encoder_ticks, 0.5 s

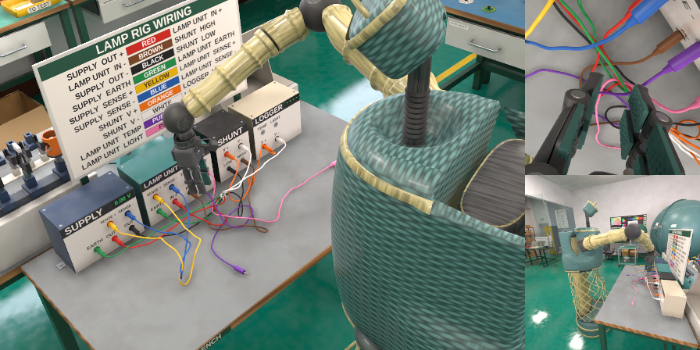R joints 106 29 57 99 -75 -69 41, 735 -91 916, -10 -5 -99, 35 -94 1, 30. Torso joints 694. Base. Camera -321 911 2064, 50 -61 -62, -81 -58 -8
3254,2381,2697,3170,1199,1265,2510,30,694,0,0,2048

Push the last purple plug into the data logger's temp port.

3246,2357,2704,3259,1115,1261,2144,30,694,0,0,2048
